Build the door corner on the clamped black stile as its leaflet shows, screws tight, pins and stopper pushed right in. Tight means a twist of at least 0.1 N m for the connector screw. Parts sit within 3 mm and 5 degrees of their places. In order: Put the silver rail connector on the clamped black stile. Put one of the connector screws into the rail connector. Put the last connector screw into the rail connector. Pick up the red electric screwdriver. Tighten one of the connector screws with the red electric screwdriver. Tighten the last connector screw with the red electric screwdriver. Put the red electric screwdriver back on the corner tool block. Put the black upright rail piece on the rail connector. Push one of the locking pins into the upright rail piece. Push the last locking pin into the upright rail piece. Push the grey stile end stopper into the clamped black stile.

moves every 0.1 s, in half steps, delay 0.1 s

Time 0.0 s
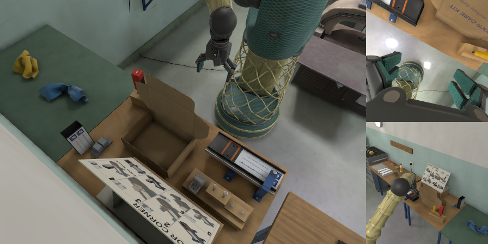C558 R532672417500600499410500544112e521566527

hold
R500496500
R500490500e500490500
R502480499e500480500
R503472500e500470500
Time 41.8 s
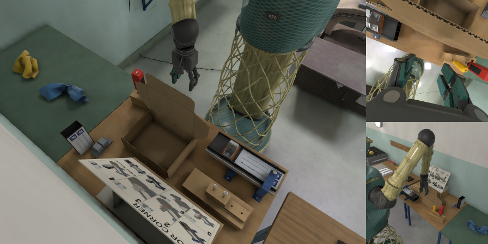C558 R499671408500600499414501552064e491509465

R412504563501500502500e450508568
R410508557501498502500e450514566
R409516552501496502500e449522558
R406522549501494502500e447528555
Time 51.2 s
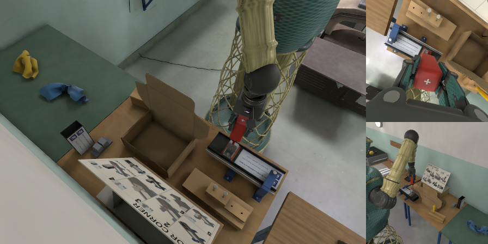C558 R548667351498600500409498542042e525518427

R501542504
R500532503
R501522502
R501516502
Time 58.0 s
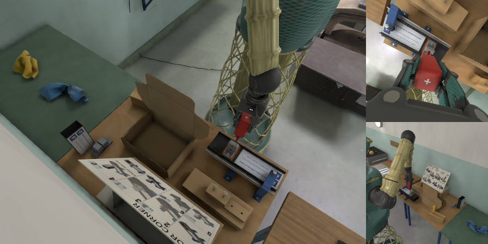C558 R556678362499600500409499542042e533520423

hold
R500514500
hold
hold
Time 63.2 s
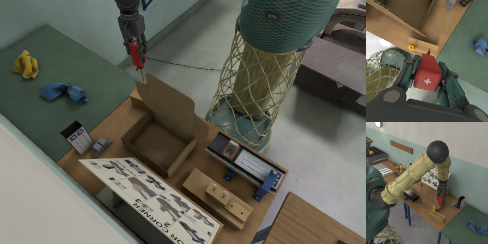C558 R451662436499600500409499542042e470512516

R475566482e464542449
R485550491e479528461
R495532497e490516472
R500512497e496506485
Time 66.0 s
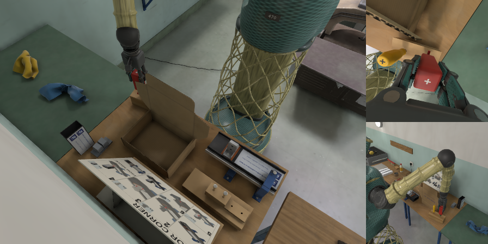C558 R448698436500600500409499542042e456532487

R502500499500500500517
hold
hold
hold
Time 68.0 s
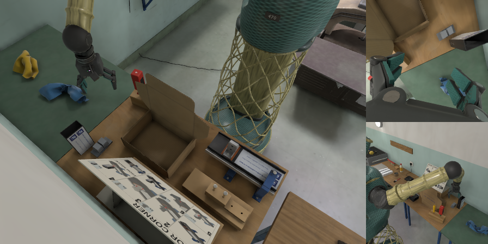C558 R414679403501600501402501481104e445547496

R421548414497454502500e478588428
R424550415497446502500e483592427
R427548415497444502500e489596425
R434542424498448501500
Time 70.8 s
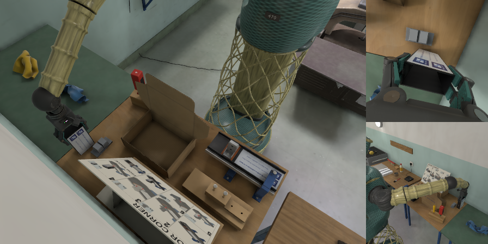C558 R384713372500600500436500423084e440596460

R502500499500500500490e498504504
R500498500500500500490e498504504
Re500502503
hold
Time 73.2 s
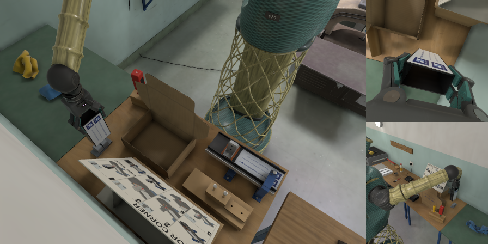C558 R414683369500600500437500422084e443567469

R598460475e524456486
R600460474e526458482
R598460473e529460479
R598462473e530462476
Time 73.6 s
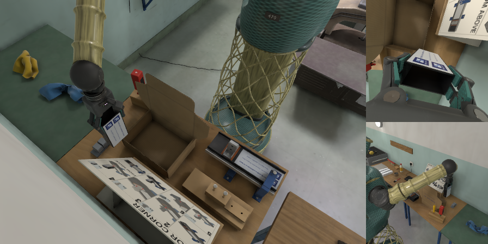C558 R435675363500600499437499422084e449557466

R600466474e533462474
R600470474e535466470
R598474473e535472467
R599480470e537474463
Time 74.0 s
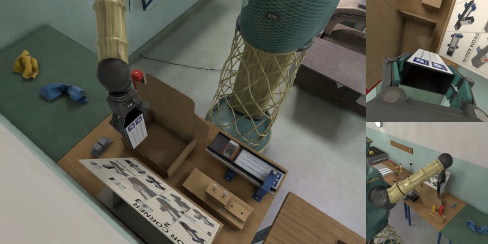C558 R457669357500600500437500422084e456548460

R600484469e539478459
R602488470e542480456
R602488470e545482457
R600486469e546484455
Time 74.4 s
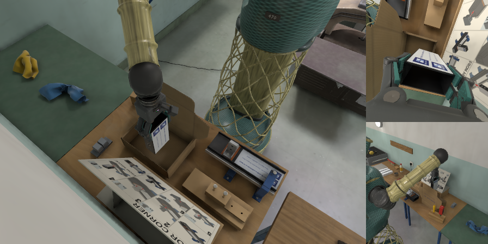C558 R481665349500600500437500422084e468541449

R599488470e546484455
R602488470e549484456
R601490473e550488457
R601492479e550488460
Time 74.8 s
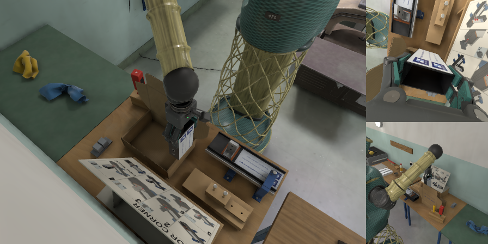C558 R501664344500600500437500422084e476539442

R600496487500498500500e550486463
R600504500e549486466
R602510509e550486470
R602514516500498500500e552486472
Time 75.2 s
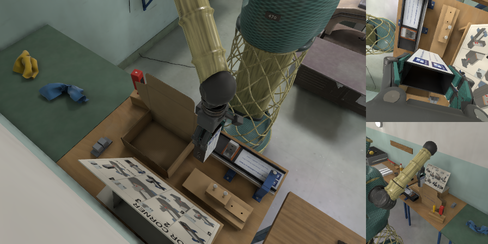C558 R523664342500600500438500422084e487536433

R601516521
R601516524
R599516521500498500500
R589514519
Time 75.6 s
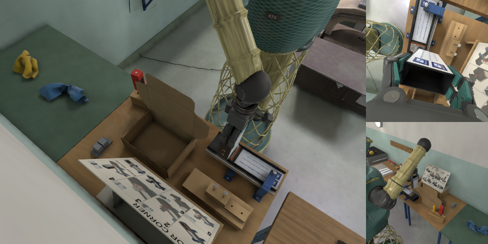C558 R545668346500600500439500421084e500532427

R574512515e541498480
R553508512e524502486
R533504509e518500491
R517500505e509498495
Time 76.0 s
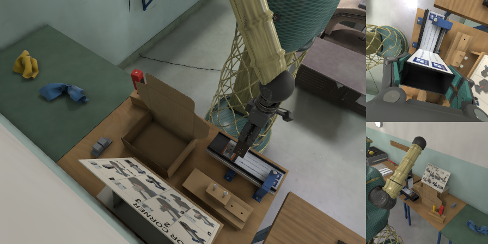C558 R560671349499600500439499420084e510531422

Re502502499
hold
hold
hold
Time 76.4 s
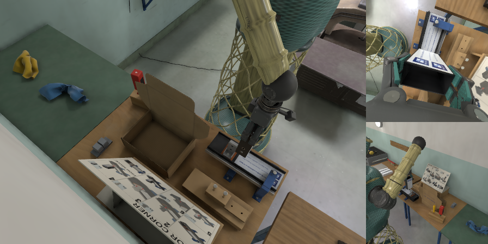C558 R561671349500600500439500420084e511531421

hold
hold
R498500501
hold
hold
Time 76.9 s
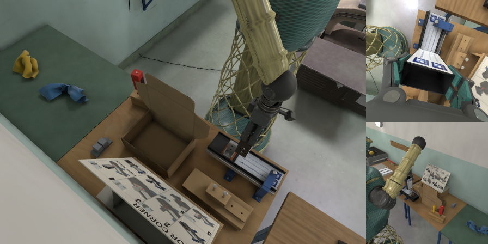C558 R561671349500600500439500421084e511531422

hold
R492498509500498500500
R478502517
R466506527
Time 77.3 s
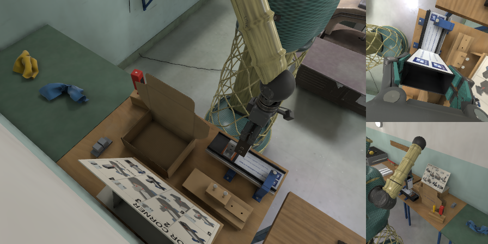C558 R560672351500600500440500420084e511531422

R461510531
R472516522
R484522512502500499500
R495530504
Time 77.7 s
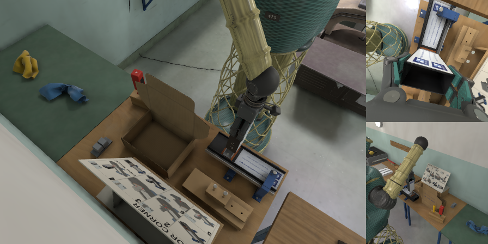C558 R552676356500600500440500420084e506531425

R498538501
R500546500
R500550500
R501548502e510528474
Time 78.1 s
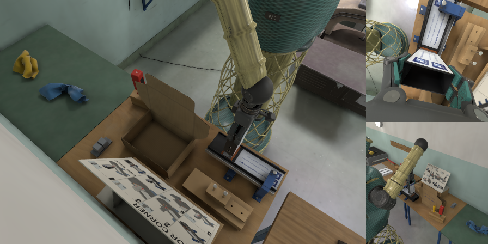C558 R552684356501600500440501420084e507534421

R501540502e508522478
R501528502e508516484
R500520500e507512489
R500512500e505508493
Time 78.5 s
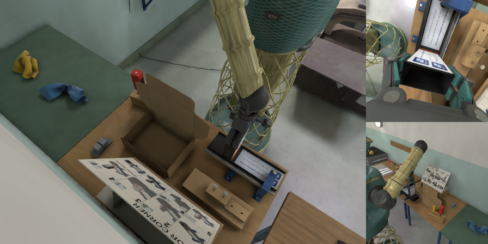C558 R552693356501600500440501420084e509540416

R501508502e503506495
Re505502496
hold
hold
R500498500
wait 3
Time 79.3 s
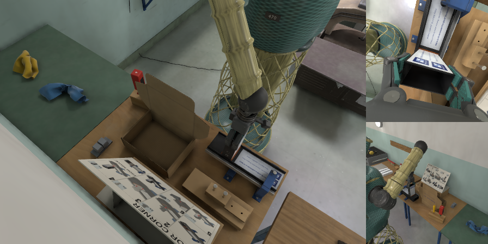C558 R552694356501600500440501420084e509541416

R502500499500500500516
hold
hold
hold
R501496502
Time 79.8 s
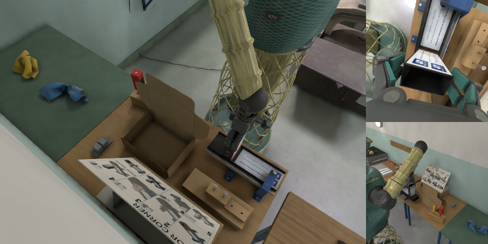C558 R552694356501600500440501420100e509541416

R501486502
R500472500498498501500
R498450497
R495434491498500497500
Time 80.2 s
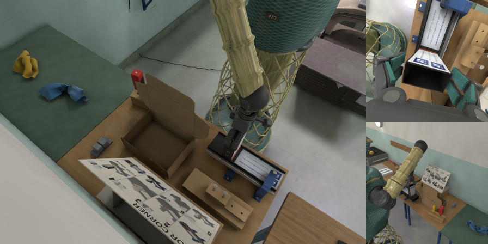C558 R552691356501600500440500420100e509539417

R490432478494498489500
R480444462492496483460e418510542
R471466444487494477460e395544535
R465490433482494471460e386570530
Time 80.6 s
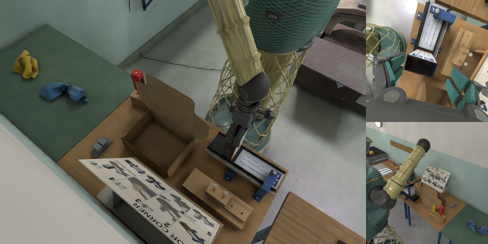C558 R550677351507600495442500419100e498535426

R461508426481492467460
R463524428481492467471
R461542429479492468500
R461556429478492466500
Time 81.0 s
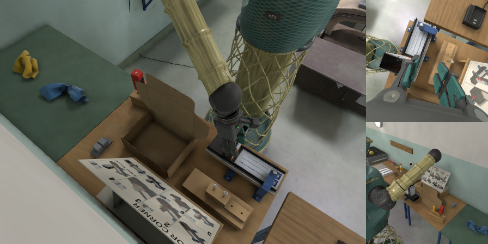C558 R542677336530594484447502415036e474555431

R462566430478494466500e433646510
R466572435479494468500e457634504
R472566443480494472500
R478556456484496477500
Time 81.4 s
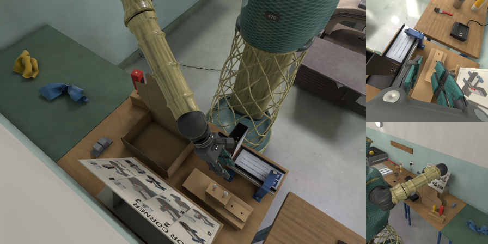C558 R533690321552581474453502412034e460585432

R483540470489498483500
R491524482491500489500
R498510491
hold
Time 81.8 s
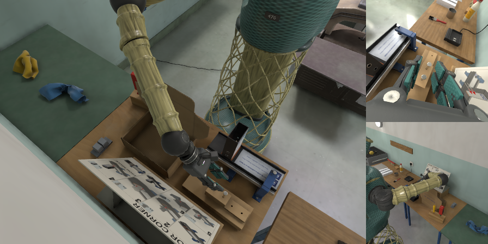C558 R528699314563571469455501411034e456606434

R503500500
hold
hold
R502506499
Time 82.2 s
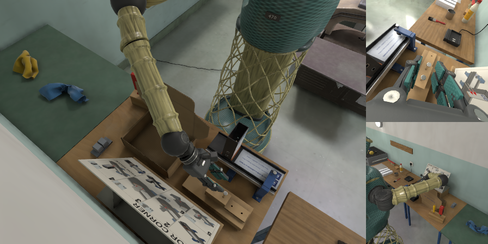C558 R529700314563571468455500411034e456607435

R503512498
R503520498
R503524498
R506524498
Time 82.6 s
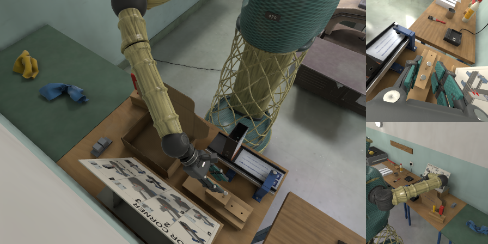C558 R529702313563571468455500411034e456609434

R507518497
R506512498
R502508499
R500504500
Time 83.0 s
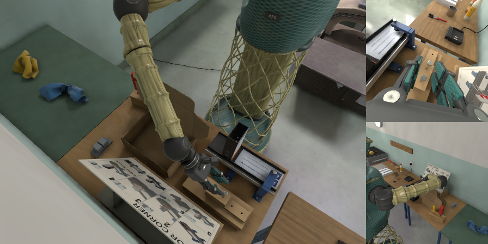C558 R530706313563571468455500411034e457612433

hold
R500500500500500500466
hold
hold
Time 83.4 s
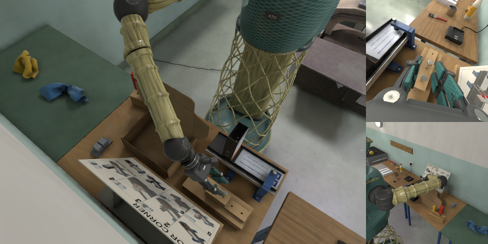C558 R530707313563571468455500411018e457612432

hold
hold
hold
R503498500e497508505
Re493524511
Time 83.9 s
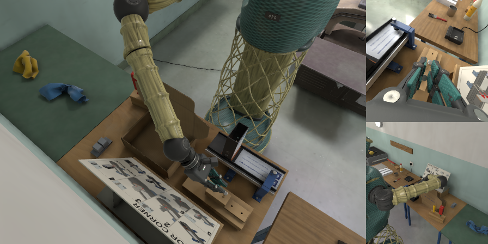C558 R530707313563571468455500411013e457612432

Re491536515
Re491542515
Re491544517
R500496500e492538516
